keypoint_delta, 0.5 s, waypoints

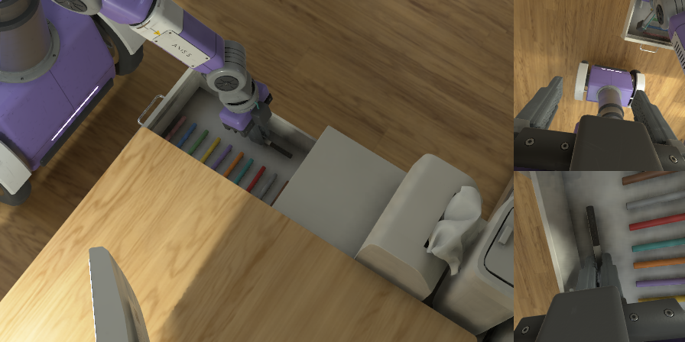R 124 1420 685, 33 94 -11, -54 9 -84, 9. L 16 1030 902, 0 100 0, -54 0 -84, 94. Camera 1446, 8 92 39, 100 -8 0

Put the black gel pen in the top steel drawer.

R502507499508499512492501487 L500500500
